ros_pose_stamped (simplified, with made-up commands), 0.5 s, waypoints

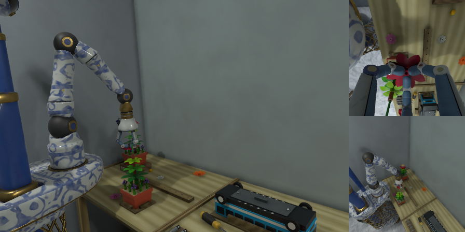R 311 -129 241, 1 1 -100, 69 -72 0, 10, tips 0 -13 132, 11 6 132, -11 7 132. Base. Camera -552 -942 599, 83 53 -18, 53 -85 -6
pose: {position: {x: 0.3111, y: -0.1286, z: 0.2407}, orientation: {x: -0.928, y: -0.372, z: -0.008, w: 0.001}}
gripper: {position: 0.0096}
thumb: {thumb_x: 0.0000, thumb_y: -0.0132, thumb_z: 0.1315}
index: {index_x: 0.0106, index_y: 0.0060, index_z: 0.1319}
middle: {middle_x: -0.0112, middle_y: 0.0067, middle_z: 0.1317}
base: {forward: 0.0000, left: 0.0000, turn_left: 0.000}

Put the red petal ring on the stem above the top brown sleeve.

pose: {position: {x: 0.2608, y: -0.1841, z: 0.3139}, orientation: {x: -0.953, y: -0.304, z: -0.005, w: 0.005}}
gripper: {position: 0.0000}
thumb: {thumb_x: 0.0000, thumb_y: -0.0048, thumb_z: 0.1258}
index: {index_x: -0.0019, index_y: -0.0007, index_z: 0.1218}
middle: {middle_x: 0.0009, middle_y: -0.0007, middle_z: 0.1215}
base: {forward: 0.0001, left: 0.0001, turn_left: 0.000}
